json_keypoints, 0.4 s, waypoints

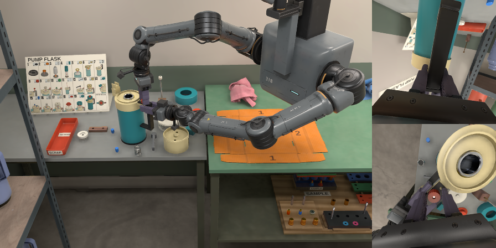R 487 -418 986, 0 0 -100, -26 -97 0, 37. L 485 -416 950, 37 -93 -9, 93 37 0, 29. Base. Camera 1207 895 1876, -48 -67 -57, -80 60 -3
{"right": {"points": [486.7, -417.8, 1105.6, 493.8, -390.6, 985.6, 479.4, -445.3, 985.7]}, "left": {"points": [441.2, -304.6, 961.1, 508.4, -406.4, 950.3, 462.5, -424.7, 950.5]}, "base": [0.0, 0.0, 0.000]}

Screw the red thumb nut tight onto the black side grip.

{"right": {"points": [487.3, -417.0, 1105.5, 497.1, -402.4, 985.5, 477.1, -431.8, 985.5]}, "left": {"points": [441.3, -304.5, 960.8, 504.8, -407.8, 950.7, 467.2, -423.0, 950.6]}, "base": [0.0, 0.1, 0.000]}
